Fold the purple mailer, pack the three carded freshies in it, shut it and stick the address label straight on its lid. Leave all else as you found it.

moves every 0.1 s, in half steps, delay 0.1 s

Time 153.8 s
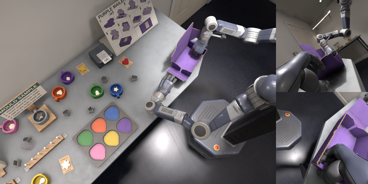C566 R610792455523593529451537421005t515536623i522556624m504557623r488555622l473563609e681755461 L556783392543564564464577447032t515476624i521430625m504429625r488429622l473427609e583748311

hold
Lm501499500
hold
L505496504495502503500
L509490506491502508500
L514482510483500514500
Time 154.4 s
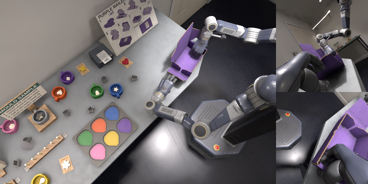C566 R610792455523593530451537421005t515536623i520556624m504557623r488555622l473563609e681755461 L557783392543566562463575446032t515476624i521430625m505429625r488429622l473427609e583747309

L522476514475500517500e499476462
L524472518470500520500m499500500
L523474523469500523500
L523476528471500522500
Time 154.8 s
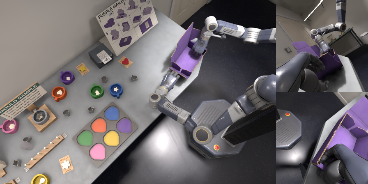C566 R610792455523593530451537421005t515536623i520556624m504557623r488555622l473563609e681755461 L560778394533582547454558433032t515476624i521430625m504429625r488429622l473427609e582741302

L523478531470500520500
L525482534477500515500e471462503
Rt504531486r500495498 L527492537e481480511
L527500537
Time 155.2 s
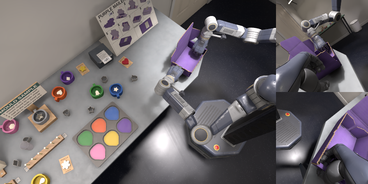C566 R610792455523593530451537421005t515536623i520556624m504557623r488555622l473563609e681755461 L565775401521593531447538424032t515476624i521430625m504430625r488429622l473427609e576734303

L527504537503500498500
L527504537505500497500m501500501
Rt503530486i500486495m500496500 L527504537
L526506536502500499500e495506518
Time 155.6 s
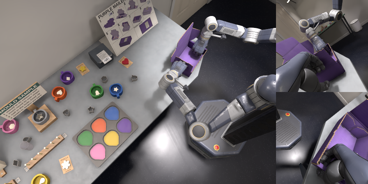C566 R610792455523593530451537421005t515536623i520556624m504557623r487555621l473563609e681755461 L570775409523592533448540425031t515476624i521430625m504430625r488429622l473427609e576737307

L524510532e493504519
R507512503506500494500 L523514531496500505500m500496500e489498519
Rt503529487i499488495m500497500 L522518529488500511500i500495501
L519520526478500514500i500492502m499493502
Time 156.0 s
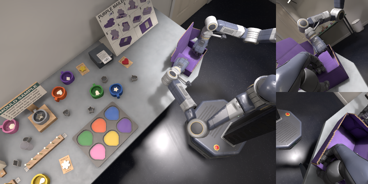C566 R610792456522593530451537421005t515536623i521556624m504557624r487555621l473563609e681755461 L575777415521593531448538424028t515476624i521435624m505432624r488429622l473427609e574736311

Rt503528488i499489496m500498500 L514522517472500519500i500492502
L509522511469500523500i500497501
L506524508469500523500i500501500e462442544
L504528507468500521500
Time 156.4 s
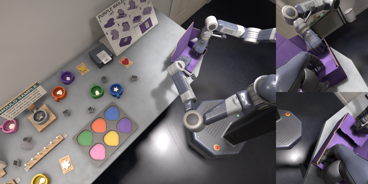C566 R610792456523593530451537421006t515536623i521556624m504557624r487555621l473563609e681755461 L577782418508599511444514418035t515476624i521427626m504426626r488429622l473427609e566725319

L503534505468500521500i500503499m500502500
L501534502473500520500
L502528499479500516500m500503499
L502516499487500509500i500502500
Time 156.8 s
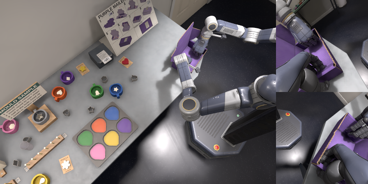C566 R610792456523593530451537421006t515536623i521556624m504557624r487555621l473563609e681755461 L577788418493599490444488418033t515476624i521429625m504427626r488429622l473427609e561717330

L500506500m501503499
hold
Li500502500
Lm500502500
L499500498497500502500t500495500i500501500m499500500r500505500l500504500
